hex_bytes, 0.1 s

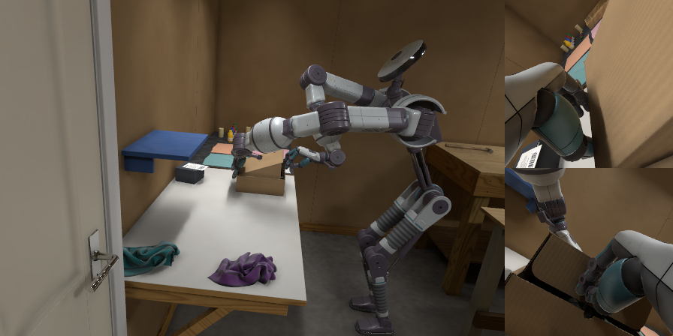R 218 548 1717, -75 66 9, -65 -75 8, 0, tips 20 58 148, 35 56 152, 5 62 153. L -45 600 1720, -24 94 22, -5 22 -97, 48, tips 21 -24 153, 30 -92 155, 6 -92 155. Base. Camera 1509, 2 32 95, 100 -7 0

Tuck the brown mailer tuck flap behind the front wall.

7FA7E580A8297F0800FF97FA7A782080883D81A7FF81F80D80080080080080080099C80E809807800800800800800800800800800
